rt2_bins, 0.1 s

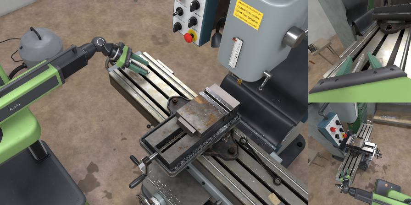R 155 782 910, 63 58 -52, 68 -74 0, 56. Camera 995 102 2047, -45 40 -80, 65 76 1

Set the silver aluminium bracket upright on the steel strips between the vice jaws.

0 128 128 128 128 128 128 125
